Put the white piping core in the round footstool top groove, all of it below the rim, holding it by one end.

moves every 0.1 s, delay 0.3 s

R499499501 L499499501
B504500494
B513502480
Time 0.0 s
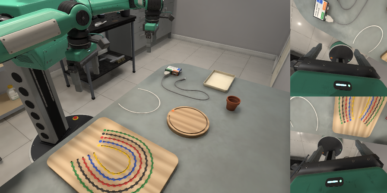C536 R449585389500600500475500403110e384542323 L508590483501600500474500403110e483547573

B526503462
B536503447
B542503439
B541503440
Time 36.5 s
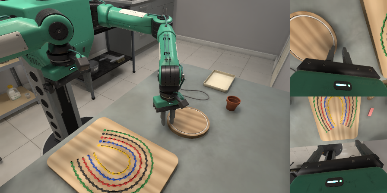C536 R446585361500600500451500413110e366542314 L523633386506600492404504473026e519563482

L501501512499513484500e503490508
L501501505499505488500e500493498
L501501501500500493500
L500500501500499497500
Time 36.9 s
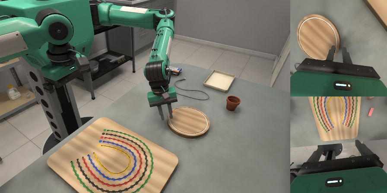C536 R446585362500600500451500413110e366542314 L523633393528595486404528499026e522558490

hold
L500499502
hold
hold
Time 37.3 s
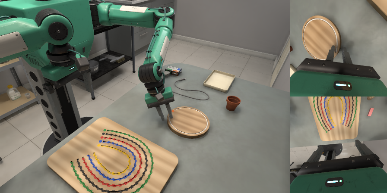C536 R446585361500600500450500413110e366542314 L523633393537592485407537501026e522556490

L498500498503496500500
L497500494507491500500
L496501492509489500500
L496501493508490500500
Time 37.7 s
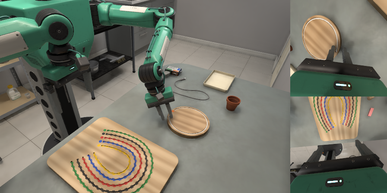C536 R446585362500600500451500413110e366542314 L524633394537592485407537500026e522556490

L498502497505493500500
L500503500
L501504502
L501503502
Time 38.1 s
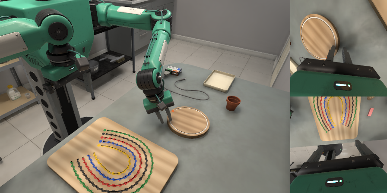C536 R446585361500600500450500413110e366542314 L522634390537593501408537491026e518557479

L500502501
L499501501
hold
L500500501
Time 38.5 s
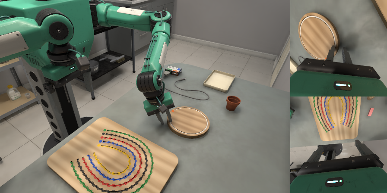C536 R446585362500600500451500413110e367542314 L523636390537593502408537490026e517558478

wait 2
L500497501
L500494502499501500500
L500492506497506500500
L500494510494511500500e511495522
L499497513492514500500e512494529
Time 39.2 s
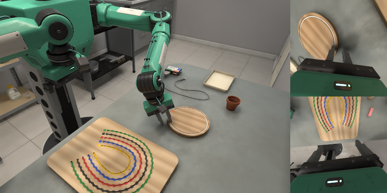C536 R446585361500600500450500413110e366542314 L523636390537593503408537490026e517558477

L499499512493513500500e511499529
L499500507496508500500e506502517
L499502503
L499503501
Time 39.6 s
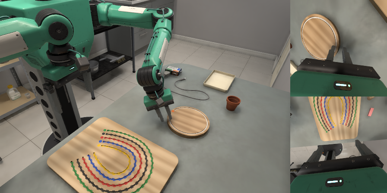C536 R446585362500600500451500413110e366542314 L523634393537592491407537500026e520556486

L500503501
L500503501
hold
hold
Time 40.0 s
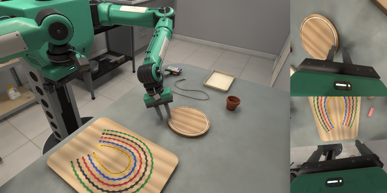C536 R446585361500600500450500413110e366543314 L522635395536592485407537505026e522556490

hold
L499496501
L499492501500500501500
L498484499502501507500
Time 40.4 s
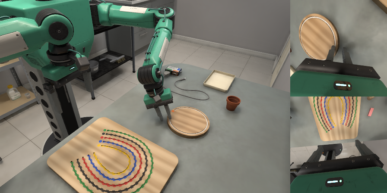C536 R446585361500600500451500413110e366543314 L523636395536592485407537505026e522557490

L496477496505502513500
L495472494507502517500
L494471494508501518500
L495475496507501516500
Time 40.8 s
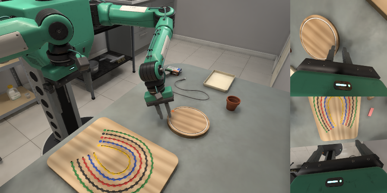C536 R446585362500600500451500413110e366543314 L522632394530594487405531507026e522556490

L495480497505501513500e495495487
L497485498503500509500e496496489
L498490499502500505500e497499492
L499495501501500502500e499503497
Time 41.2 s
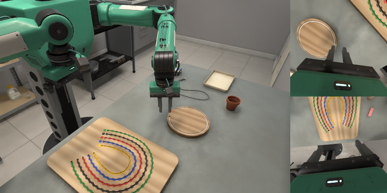C536 R446585361500600500450500413110e366543314 L520621392507600497401507511026e521554487

Le499502496
hold
hold
hold
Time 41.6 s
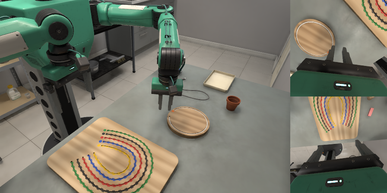C536 R446585361500600500451500413110e366542314 L519618391500600500401500511026e520553484

hold
hold
hold
hold
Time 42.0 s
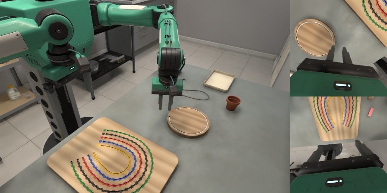C536 R446585361500600500450500413110e366543314 L519618391500600500401500511026e520552484

hold
hold
hold
hold
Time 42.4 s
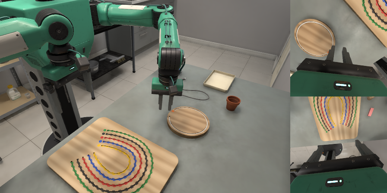C536 R446585361500600500451500413110e366543314 L519618391500600500401500511026e520552484

hold
hold
hold
hold
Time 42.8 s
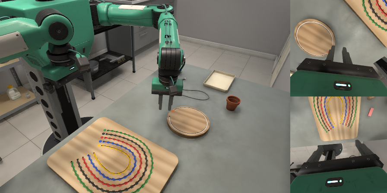C536 R446585361500600500451500413110e366543314 L519618391500600500401500511026e520552484

done
